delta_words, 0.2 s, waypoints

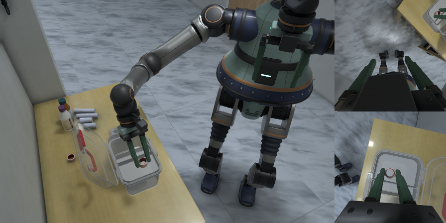R -82 683 486, 22 91 -35, -85 0 -52, 28. L 266 384 520, 0 100 0, -94 0 35, 80. Camera 784, 0 69 72, 100 0 0

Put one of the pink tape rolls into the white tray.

R down 1 tipaway 0 open 10 L right 0
